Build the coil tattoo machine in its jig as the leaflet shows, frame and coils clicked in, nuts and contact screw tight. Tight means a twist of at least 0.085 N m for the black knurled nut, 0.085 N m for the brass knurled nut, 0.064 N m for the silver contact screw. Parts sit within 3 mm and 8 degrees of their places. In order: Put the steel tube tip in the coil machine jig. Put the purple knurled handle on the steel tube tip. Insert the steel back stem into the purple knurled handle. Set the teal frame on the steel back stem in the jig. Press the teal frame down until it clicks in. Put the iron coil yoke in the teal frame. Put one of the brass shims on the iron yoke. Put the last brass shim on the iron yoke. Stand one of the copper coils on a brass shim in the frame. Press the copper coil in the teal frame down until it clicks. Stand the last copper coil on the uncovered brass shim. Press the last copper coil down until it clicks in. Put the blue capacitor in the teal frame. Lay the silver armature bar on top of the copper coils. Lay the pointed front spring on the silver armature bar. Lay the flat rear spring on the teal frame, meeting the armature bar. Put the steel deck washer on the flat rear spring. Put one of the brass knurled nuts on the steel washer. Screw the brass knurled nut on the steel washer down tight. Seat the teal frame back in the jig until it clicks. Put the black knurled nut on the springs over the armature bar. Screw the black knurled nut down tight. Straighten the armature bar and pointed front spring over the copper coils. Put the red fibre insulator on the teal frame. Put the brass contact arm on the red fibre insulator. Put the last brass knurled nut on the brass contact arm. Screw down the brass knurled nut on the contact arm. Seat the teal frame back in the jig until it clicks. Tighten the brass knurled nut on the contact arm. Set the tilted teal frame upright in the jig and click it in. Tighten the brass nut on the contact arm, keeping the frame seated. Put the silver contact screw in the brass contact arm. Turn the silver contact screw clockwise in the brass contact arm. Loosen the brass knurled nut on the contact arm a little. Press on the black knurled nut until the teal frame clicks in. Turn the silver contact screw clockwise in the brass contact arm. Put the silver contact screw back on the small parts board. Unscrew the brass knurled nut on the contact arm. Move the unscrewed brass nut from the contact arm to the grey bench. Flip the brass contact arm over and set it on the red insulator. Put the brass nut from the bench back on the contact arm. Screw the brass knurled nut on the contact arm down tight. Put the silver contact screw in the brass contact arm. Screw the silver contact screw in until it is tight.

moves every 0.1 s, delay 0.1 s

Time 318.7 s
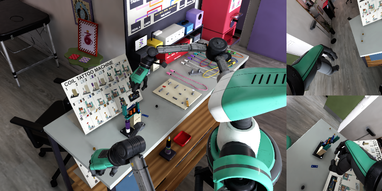C541 R493716512501600500431501427011t517528607i517566608m507543575r490540566l478539559e590666538 L467687373501600499593499463022t515471624i524435625m506435626r490460566l479460559e525690307

hold
hold
R500500502
R501500503
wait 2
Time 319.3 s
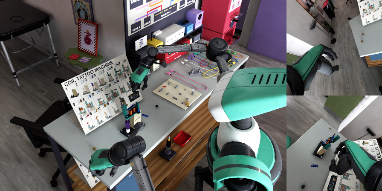C541 R493716513501600500431501427011t517528607i517566608m507543575r490540566l478539559e590666538 L467687373501600499593499463022t515471624i524435625m506435626r490460566l479460559e525690307

hold
B499499501
B496494507
B490486515
B484478524
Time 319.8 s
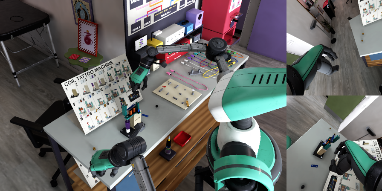C541 R493716512502600500433501426011t517528607i517566608m507543575r490540566l478539559e590666540 L469688372501600499594499465022t515471624i524435625m506435626r490460566l479460559e529690307

B479471532
B475465539
B473461543
B472460544
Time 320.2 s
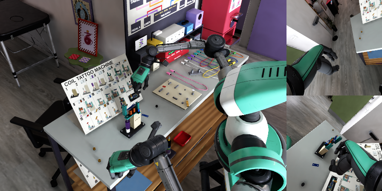C541 R496716513501600500441501420011t517528607i517566608m507543575r490540566l478539559e589666550 L487687371501600499597499474022t515471624i524435625m506435626r490460566l479460559e552690312

B472460544
B473462542
B476466537
B480472531
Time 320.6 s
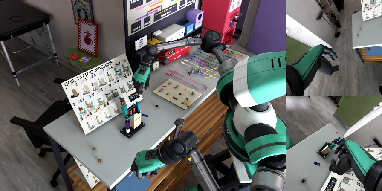C541 R498716514501600500449501414011t517528607i517566608m507543575r490540566l478539559e587666559 L504687372501600499599499485022t515471624i524435625m506435626r490460566l479460559e571690319

B485479523
B491488514
hold
hold
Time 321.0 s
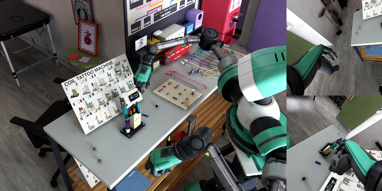C541 R499716515501600500454500411011t517528607i517566608m507543575r490540566l478539559e585666565 L513687374501600499600499490022t515471624i524435625m506435626r490460566l479460559e586690325

hold
hold
hold
R501510502
